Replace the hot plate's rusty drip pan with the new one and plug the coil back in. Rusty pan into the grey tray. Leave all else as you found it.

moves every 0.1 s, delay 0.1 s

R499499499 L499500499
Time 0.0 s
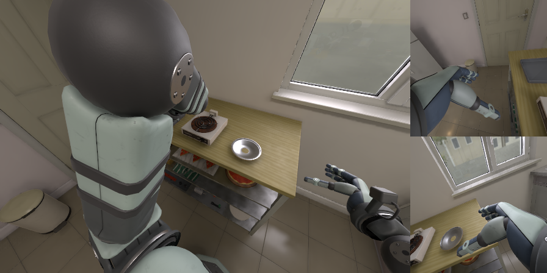C543 R579583301458539582590508542081t513490603i518589604m503590605r489590602e602533196 L459583364498584555600497509081t513510603i518411604m503411605r489410602e485508280 E541543

B501502501
B503508502
B506517504
B510526506
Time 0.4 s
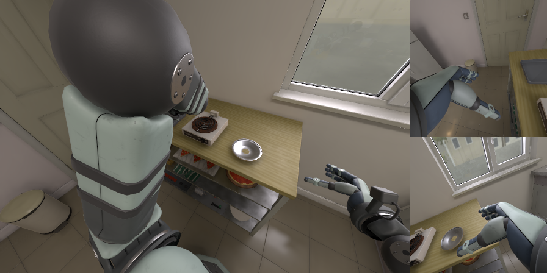C543 R578583301458539582590509542081t513490603i518589604m503590605r489590602e601533196 L459582364497584555600498509081t513510603i518411604m503411605r489410602e485508281 E541543

B513534509
B515541510
L498500501 B517547512
B519551513
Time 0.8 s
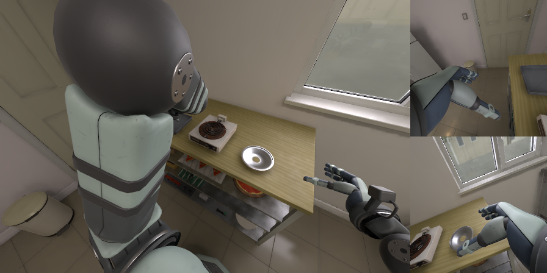C543 R578583301458540582590509542081t513490603i518589604m503590605r489590602e602532194 L459583364497584554600498509081t513510603i518411604m503411605r489410602e486508279 E541543

B521556514
B522560515
B523563516
B523564516
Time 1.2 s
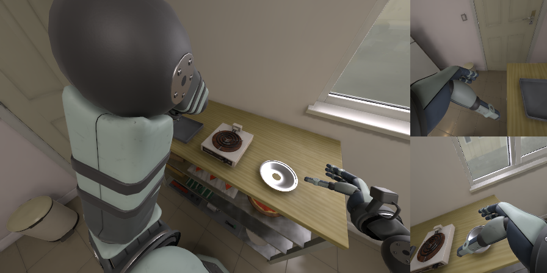C543 R578583301458539582590509542081t513490603i518589604m503590605r489590602e603533192 L459583364497584555600498509081t513510603i518411604m503411605r489410602e487508277 E541543

B523564516
B523563516
R499499498 B522561515
B521557515
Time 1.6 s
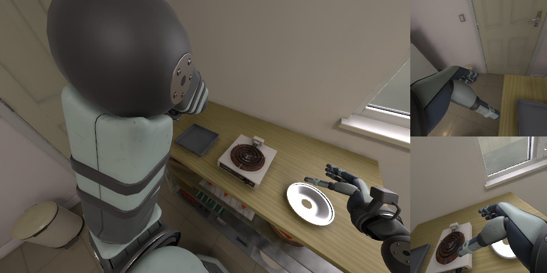C543 R579583300458540582590508542081t513490603i518589604m503590605r489590602e603533191 L459583364498584554600497509081t513510603i518411604m503411605r489410602e487508276 E541543

B520553514
B518548512
B516542510
B513536509
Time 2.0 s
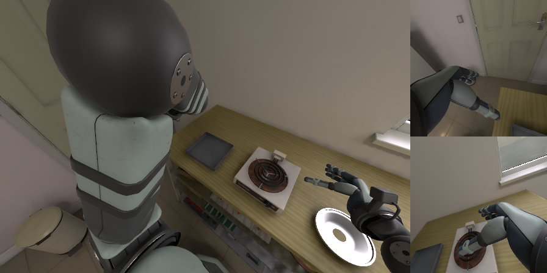C543 R579583300458540582590508542081t513490603i518589604m503590605r489590602e603533192 L459583363498584554600497509081t513510603i518411604m503411605r489410602e487508277 E541543

B510528507
B507520505
B505512503
hold
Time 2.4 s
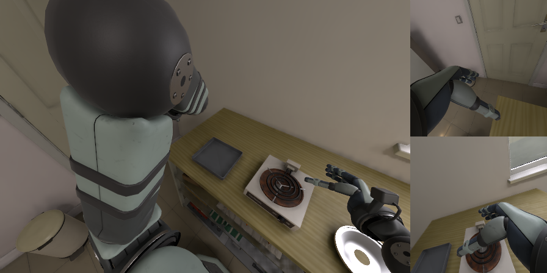C543 R579583300458540582590508542081t513490603i518589604m503590605r489590602e603533194 L459583363498584554600497509081t513510603i518411604m503411605r489410602e486508278 E541543

hold
hold
hold
hold
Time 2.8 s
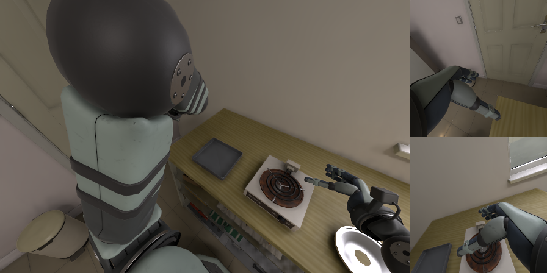C543 R578583301458539582590508542081t513490603i518589604m503590605r489590602e601533196 L459583364497584555600498509081t513510603i518411604m503411605r489410602e485508280 E541543

hold
hold
hold
hold
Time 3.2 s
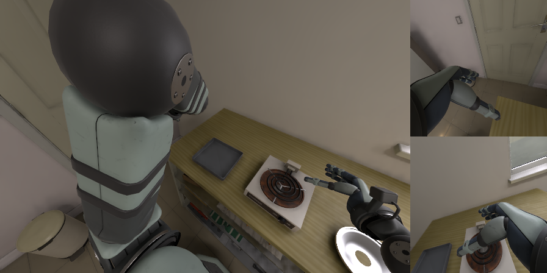C543 R579583301458540582590508542081t513490603i518589604m503590605r489590602e602533196 L459583364497584554600497509081t513510603i518411604m503411605r489410602e485508280 E541543

E496501
E477504
E446509
E413515
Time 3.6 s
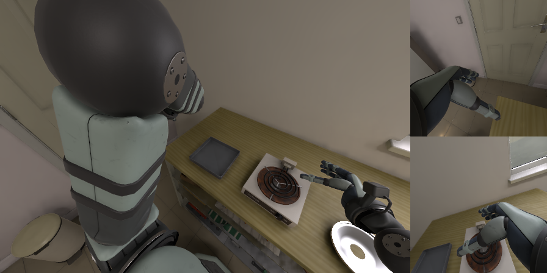C543 R575583305454539580588508547081t513490603i518589604m503590605r489590602e603533201 L452583362495584554599497514081t513510603i518411604m503411605r489410602e482508279 E538543

E390519
E384521
E395519
E423514
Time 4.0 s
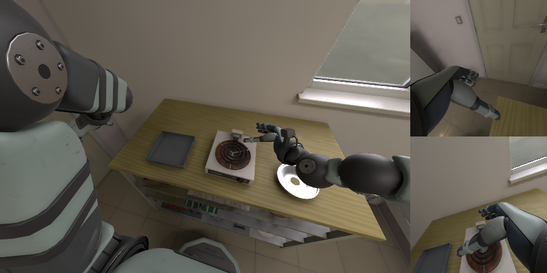C548 R534581331424539551559508581081t513490603i518589604m503590605r489590602e605531251 L399581328471584546583497556081t513510603i518411604m503411605r489410602e462506268 E512548

hold
hold
hold
hold
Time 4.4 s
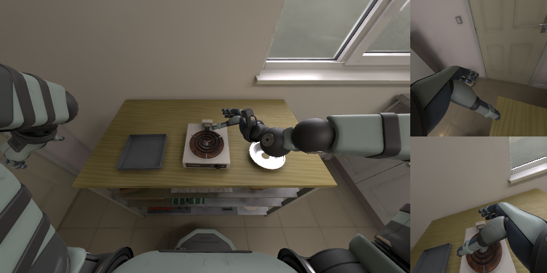C550 R513581336415539535541508591081t513490603i518589604m503590605r489590602e599530272 L381580306462584540570497572081t513510603i518411604m503411605r489410602e456505260 E500550

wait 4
Lr500506501
Li501500500m501500500r500528499
Li502500500r501552479
Lm502500500r502549457
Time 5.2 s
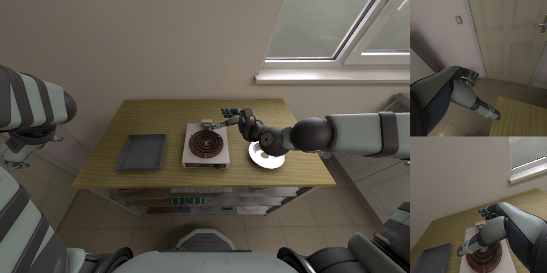C550 R513580337415539534541508591081t513490603i518589604m503590605r489590602e599530273 L381580306462584539570497572081t513510603i518411604m504411605r490427603e456505260 E500550

Lr500528459
Lr500505475
Lr501499490
Lr501500495
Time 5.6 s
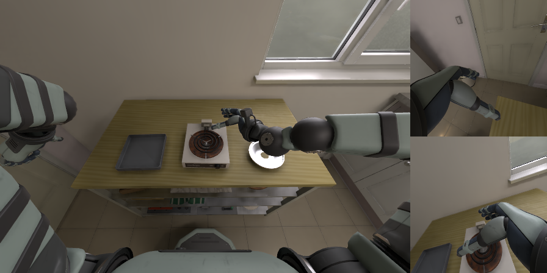C550 R513580337415539534541508591081t513490603i518589604m503590605r489590602e599530273 L381580306462584539570497572081t513511603i520411604m505411605r491466560e456505260 E500550

hold
Rr500495501
Ri501500500m501500500r500472498
Ri502500500m502500500r501448478
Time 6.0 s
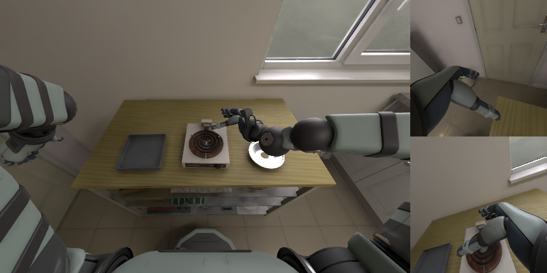C550 R513580337415539534541508591081t513490603i518589604m503590605r489587603e599530273 L381580306462584539570497572081t513511603i520411604m505411605r492466556e456505260 E500550

Rr502452460
Rr501473458
Rr501492475
hold
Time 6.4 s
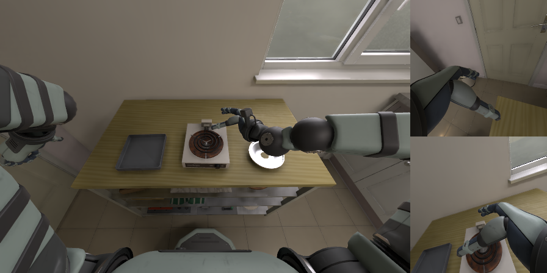C550 R513580337415539534541508591081t513490603i520589604m505590605r491534563e599530273 L381580306462584539570497572081t513511603i520411604m505411605r492466556e456505260 E500550

Rr500500495
R500501501500499500500t500503501i500494501m500497500 L501500500500501500500t500497501i500506501m500503500
R500504505500498499500t500506501i500491501m500493500 L503501502499502500500t500494501i500509501m500507500
R500511513499496498500t500509501i500489501m500490500 L506503506497505500500t500491501i500511501m500510500
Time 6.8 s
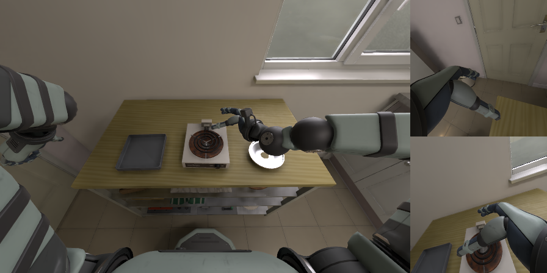C550 R513581337415540534540508591081t513491604i520585605m505588605r491534556e599531273 L381581306463584540570498571081t513509604i520415605m505412605r492466556e456505260 E500550

R501518523499493496500t500511501i500489500m500489500 L510506512495509500500t500489500i500511500m500511500
R502526532499490495500t500511500i500489500m500489500 L514509517493512500500t500489500i500510500m500511500
R502530538498488494500t500511500i500491500m500489500 L517510519492514499500t500490500i500504500m500506500
R501533541498486493500t500509500i500496500m500495500 L519511521491516499500t500495500i500503500m500505500
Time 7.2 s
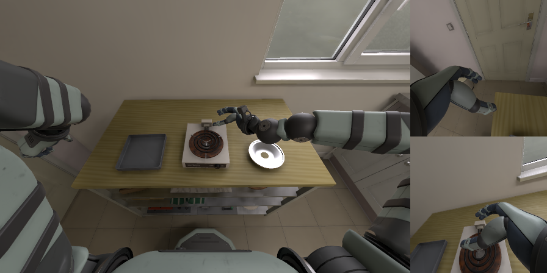C550 R513591349414546522529509595057t513503605i520571605m505575605r491534555e601539279 L387584312468587537580504560058t513497604i520428605m505425605r492466556e458507262 E500550

R500533541499486493500t500504500i500497500m500495500 L518511520491517499500t500496500m500502500
R499533540499486493500t500499500i500499500m500499500 L519511519491516499500t500486499i500508499m500507499r500500498
R499532540498487493500t500508499i500495499m500495499r500500499 L520511519491516500500t500498500i500501500m500502500r500499500
R500531539498487493500t500500499i500499500m500499500r501500500 L522512519491517500500t500501500m500501500r500500501e500504509
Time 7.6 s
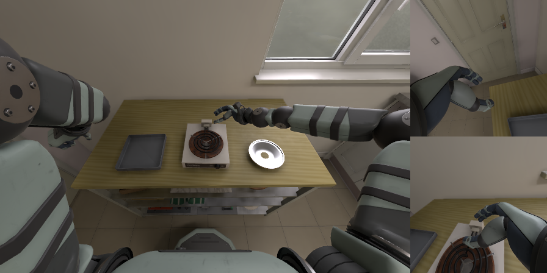C550 R513606367417555502509510599048t513508605i520568605m505570605r491534555e594547290 L396589321478593530592510538043t513487604i520433605m505430605r492466555e461509266 E500550

R500527537499488494500t500502500i500499500m500498500 L524512518492517499500r500500501e496503507
R499522533499490495500i500502500r500500501 L524512516492516498500e497503507
R499517528499492496500 L525512515492516499500e496503508
R499512520500494497500 L526511515492516499500e498504509
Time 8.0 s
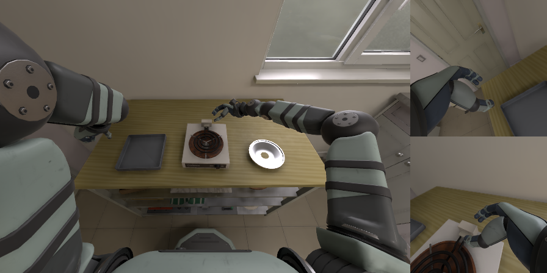C550 R514618382423562486493513599044t513511604i520567605m505567605r492534556e580558301 L407595329486596522599512512048t513491604i520430605m505430605r492466556e461510268 E500550

R500507511500497498500 L527511514492517499500e498504509
R500502504m500501500 L529512513493517499500e497504509
L529511512493517499500e501505508
L530511511493517499500e502506508
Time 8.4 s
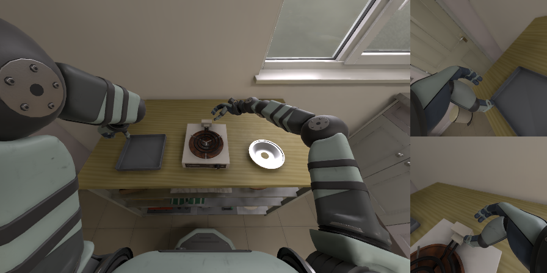C550 R514622387425563482489514598044t513511605i520568605m505567605r492534556e573565305 L419601335491599513598511485049t513491604i520430605m505430605r492466556e460512271 E500550

L531511511493517499500e498505509
L531510510493517498500e499505508
R500499499 L532510508494517498500e505505506
L533510506494517498500e504505506
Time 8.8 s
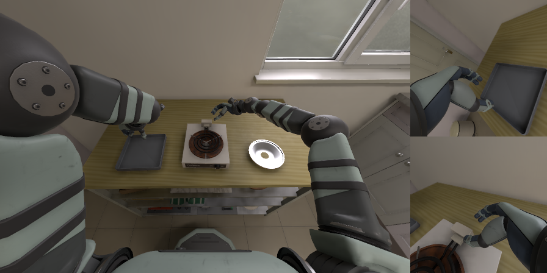C550 R514622387425563483489514598044t513511605i520568605m505568605r492534556e573565305 L433606340495600504591506459049t513491604i520430605m505430605r492466556e460513274 E500550

L534509506494517498500e498505508
L534509505495517498500e499505508
L534509504495518498500e504505506
L535508503495518498500e504505506
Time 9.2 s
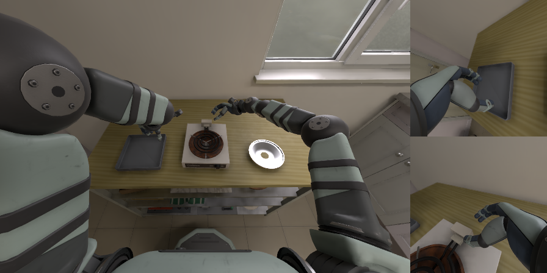C550 R514621387425563483489514598044t513511605i520568605m505568605r492534556e573565305 L448610343498600495577499436049t513491604i520430605m505430605r492466556e461515276 E500550

L537507502496518498500e499506508
L536506501496518498500e499506507
L536505501497518498500e504505505
L536504500497518497500
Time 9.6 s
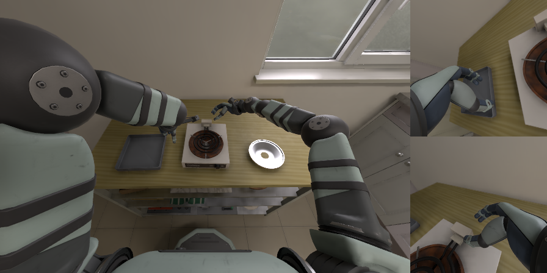C550 R514621387425563483489514598044t513511605i520568605m505568605r492534556e573564305 L465614344498599489556492418049t513491604i520430605m505430605r492466556e462516278 E500550

L537504498497517497500
L537505498498518497500
L536505498498518497500e501506508
L536505498499518496500e497507511
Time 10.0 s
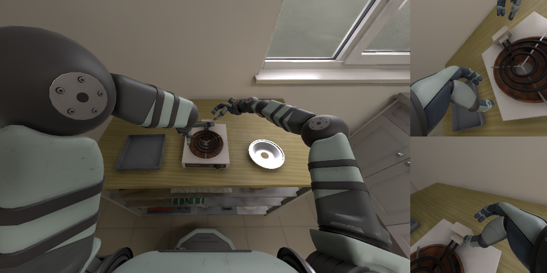C550 R514621387425563483489514598044t513511605i520568605m505568605r492534556e573565305 L481616343498599485531486406049t513491604i520430605m505430605r492466556e465518278 E500550

L535505498500518496500e499507509
L532506497500517496500
L528508496500515497500
L520510497500510498500
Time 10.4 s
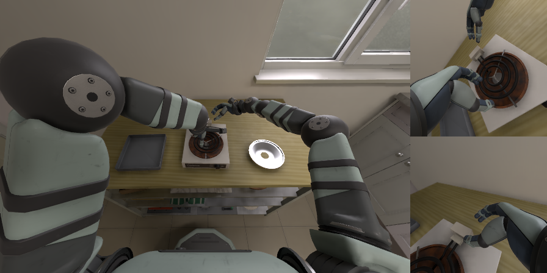C550 R514622387425563483489514598044t513511605i520568605m505568605r492534556e573565305 L497619343499599484504484401049t513491604i520430605m505430605r492466556e465520281 E500550

L510510498500505499500
L502508499
hold
hold
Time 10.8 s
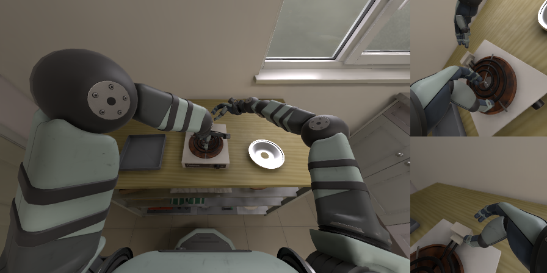C550 R514622387425563483489514598044t513511605i520568605m505568605r492534556e573565305 L501623342499599484497484401049t513491604i520430605m505430605r492466556e467523284 E500550

hold
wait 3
R499498498 L498499498
hold
hold
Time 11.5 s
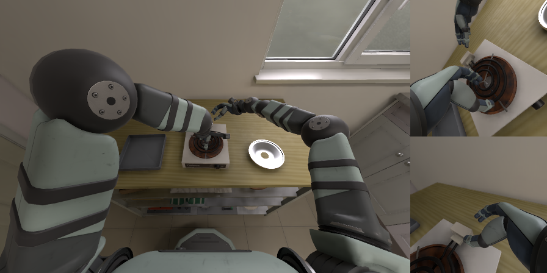C550 R514621387425563483489514598044t513511605i520568605m505568605r492534556e573564305 L501623342499599484497484401049t513491604i520430605m505430605r492466556e467523284 E500550

L499499499
R499500498
hold
R499501497 L499501499
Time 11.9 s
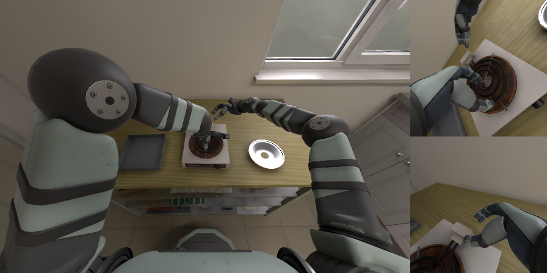C550 R514621387425563483489514598044t513511605i520568605m505568605r492534556e573564305 L500623342499599484497484401049t513491604i520430605m505430605r492466556e466523284 E500550

R498504497 L499504498
R498509496499500499500 L499509498
R498512496 L498514498e498511511
R496512496499501500500 L498515498e496512513
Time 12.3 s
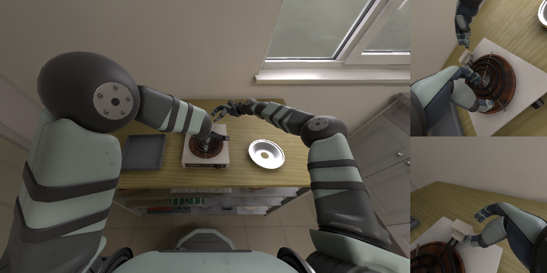C550 R514624386425564482489515598044t513511605i520568605m505568605r492534556e573565305 L500626342499599484497484401049t513491604i520430605m505430605r492466556e467524285 E500550

R494511496t500502500i500499500m500499500 L498513498e497511512
R492509495t500505500i500495500m500495500 L499511498e499510509
R493506496t500508500i500492500m500492500 L499509499t500498500i500501500m500501500
R495502497i500490500m500490500 L499507499t500494500i500504500m500505500
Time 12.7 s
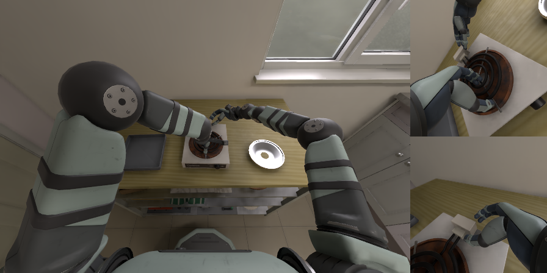C550 R511629384425563482490516598039t513514605i520565605m505565605r492534556e572567306 L500632341499599484497484401048t513491604i520430605m505430605r492466556e466528289 E500550

R497500498i500496500m500495500 L499506499i500505500
Rt500504500m500496500 Lt500495500i500505500m500505500
Rt500502500i500499500m500499500 Li500505500m500505500
Rt500507498i500496499m500496498r500500498 Li500504500
